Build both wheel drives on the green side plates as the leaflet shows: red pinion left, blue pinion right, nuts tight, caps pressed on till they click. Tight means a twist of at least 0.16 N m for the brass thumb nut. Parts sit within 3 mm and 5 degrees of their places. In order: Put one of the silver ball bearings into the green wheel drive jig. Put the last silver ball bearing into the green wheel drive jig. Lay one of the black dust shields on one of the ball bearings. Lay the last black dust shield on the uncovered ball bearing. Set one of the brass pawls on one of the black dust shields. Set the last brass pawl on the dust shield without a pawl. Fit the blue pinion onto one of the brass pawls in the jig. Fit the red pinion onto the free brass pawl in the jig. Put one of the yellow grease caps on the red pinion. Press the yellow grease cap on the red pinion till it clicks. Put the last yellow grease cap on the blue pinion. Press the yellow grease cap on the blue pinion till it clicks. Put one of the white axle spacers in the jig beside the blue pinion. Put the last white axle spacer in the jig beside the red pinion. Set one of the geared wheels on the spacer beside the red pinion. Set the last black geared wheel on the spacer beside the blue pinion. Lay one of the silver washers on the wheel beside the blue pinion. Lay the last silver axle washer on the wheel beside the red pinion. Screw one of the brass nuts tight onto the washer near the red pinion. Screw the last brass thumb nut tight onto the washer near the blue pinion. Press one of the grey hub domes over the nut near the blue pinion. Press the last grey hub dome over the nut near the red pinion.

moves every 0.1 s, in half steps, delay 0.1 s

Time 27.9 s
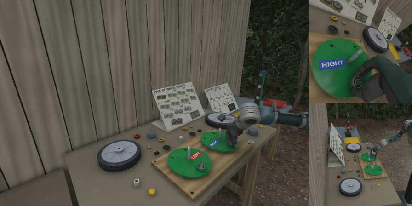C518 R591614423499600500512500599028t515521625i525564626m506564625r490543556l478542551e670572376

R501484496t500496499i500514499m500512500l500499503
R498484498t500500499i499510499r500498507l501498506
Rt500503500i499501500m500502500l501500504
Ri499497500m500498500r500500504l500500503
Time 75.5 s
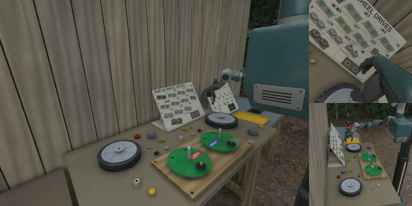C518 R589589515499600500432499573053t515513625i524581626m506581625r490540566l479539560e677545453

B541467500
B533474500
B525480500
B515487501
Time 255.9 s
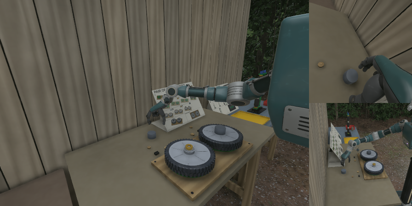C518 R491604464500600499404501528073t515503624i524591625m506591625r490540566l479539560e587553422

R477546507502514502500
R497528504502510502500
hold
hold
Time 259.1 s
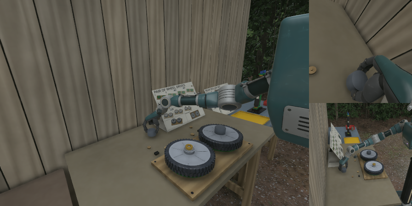C518 R488612463500600500405499531049t515515624i524579626m506580625r490540559l479540554e587554421

R544424429500484500500
R552438416500484498500
R555446411500484498500r500501499l500501499
R557458407498482498500
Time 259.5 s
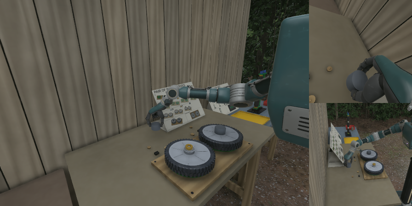C518 R497597449500600501402499520049t515515624i524579626m506580625r490541557l479540552e603556424

R559464407498482500500
R559470405498484500500r499501499l500501499
R560474403498484500500e563498500
R560478403498484500500
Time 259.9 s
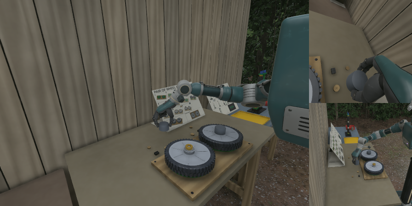C518 R508591434500600501401499510049t515515624i524579626m506580625r490542557l478542552e613556425

R560484403498482498500
R560490401498484498500
R560492401498484498500
R559498405500484500500
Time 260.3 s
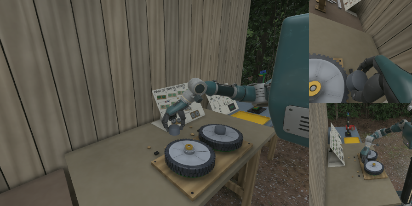C518 R520588415500600501400500499049t515515624i524579626m506580625r490542556l478542551e624556424

R554504415500484500500
R539512435500486500500
R524514455498488498500
R511510477
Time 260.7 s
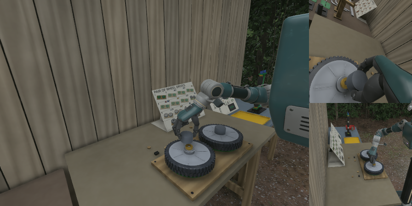C518 R531589399499600502401500489049t515515624i524579626m506580625r490542556l478542551e633557422

R503504490498496500500
hold
hold
R500500498
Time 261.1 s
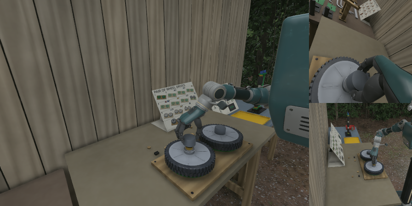C518 R532590397500600500401500485049t515515624i524579626m506580625r490542556l478542551e634558421

hold
hold
R498500498
hold
R498500498
R500500498
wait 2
R501510496t501528494i499485498m500485497
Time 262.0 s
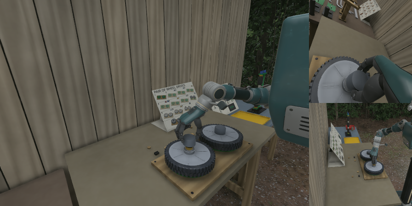C518 R532591397500600500401500485049t515515624i524579626m506580625r490542556l478542551e634558421

R501520496t503541487i498478495m499479494r500501500
R503528494t503542486m499479494
R501526496502500500500t504543485i497477494m499478493
R501522496t504543485
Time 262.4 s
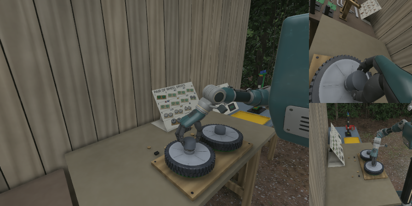C518 R532595397500600501401500485048t515516624i524578625m506579625r490543556l478542551e635559420

R498518498
R500520498
R500522498
R501524496
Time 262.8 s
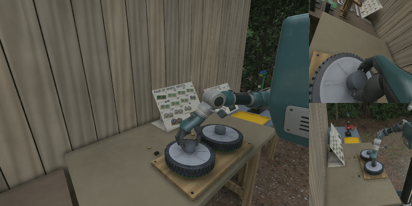C518 R532599397500600501401500485048t515516624i524578625m505579625r490543556l478542551e636560418

R501526496
R500528498
R502534498
R502534498
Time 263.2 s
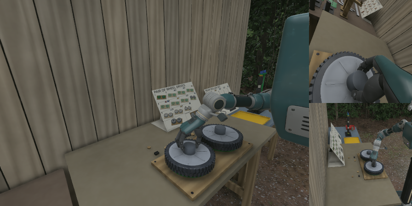C518 R532601396498600501401499485047t515515624i524578625m505578625r490543556l478542551e636561418

hold
hold
R504516499t502524496i499489499m500489498
R504502499t500501500i500500501m500500501
R504502499t500499500i500501500m500501500
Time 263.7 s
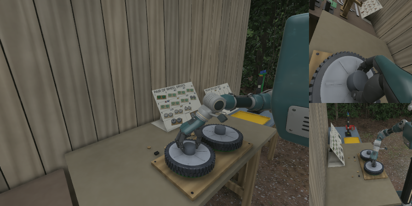C518 R532601396498600501401498485048t514515624i524577625m505578624r490543556l478542551e636561418

R504502499t500498500i500501500m500501500
Rt500498500i500501500m500501500
R502498498t500498500i500502500m500502500
R500486498t500492500i499508500m500508500r500499502l501498502
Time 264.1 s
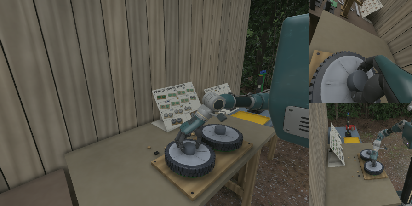C518 R532601396499600501401500485053t514512624i524580625m505581625r490543556l478542551e636561418

R499466496t500489500i499515500m501515500r500498506l500499503
R497440490t501485500i499519499m501519500r500499505l501498506
R493420479t501488500i500514500r500499503l500499503
R487412464i500505500m500505500r500500502
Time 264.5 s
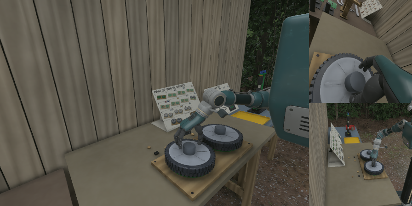C518 R532594396500600501401500485084t515499624i523598625m506598625r490541561l478540555e634559420

R482414451i500499500m500499500r500500502l501499503e444486523
R478430438r500500502
R477450432i500499500r500500502
R480476441r500500502l500500502
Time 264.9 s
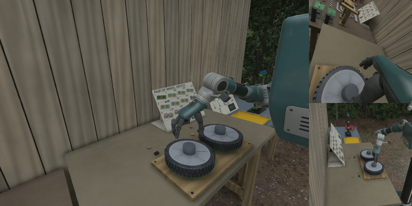C518 R529578386500600501401500485091t515494624i523599625m506599625r490541563l479539558e621558423

R488494458r500500502l500500501
R495504479
Rr500499501
hold
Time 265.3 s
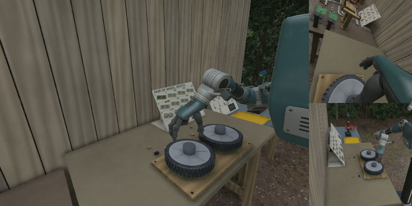C518 R527577379500600502401500485090t515494624i523599625m506599625r490541565l479539560e616560422

hold
R499500496
hold
hold
hold
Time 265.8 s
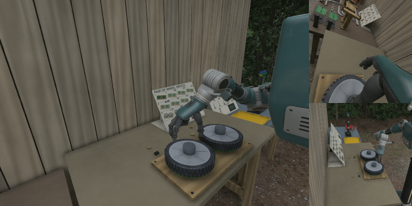C518 R527577379500600501401500485090t515494624i523599625m506599625r490540566l479539560e616560422

hold
hold
hold
hold
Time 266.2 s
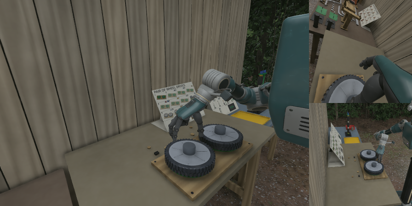C518 R527577379500600501401500485090t515494624i523599625m506599625r490540566l479539560e616560422

hold
hold
hold
hold
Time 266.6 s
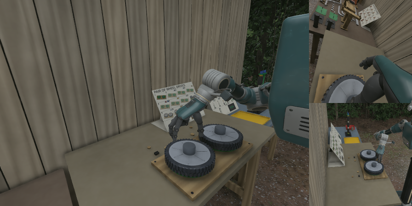C518 R527577379500600501401500485090t515494624i523599625m506599625r490540566l479539560e616560422

done
